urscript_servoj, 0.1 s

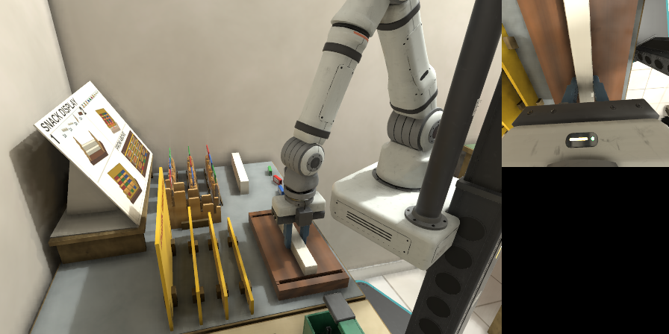R joints -84 28 130 0 22 109, 101 394 47, 0 0 -100, -42 -91 0, 27. Torso joints 495. Base. Camera -288 836 537, 70 -55 -45, -62 -79 0
servoj([-1.4661, 0.4927, 2.2662, 0.0083, 0.3825, 1.8939])
rq_move(192)
set_torso([0.495])
set_base([0.000, 0.000, 0.0000])

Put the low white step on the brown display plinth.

servoj([-1.4663, 0.4934, 2.2659, 0.0072, 0.3825, 1.8953])
rq_move(159)
set_base([0.000, 0.000, 0.0004])
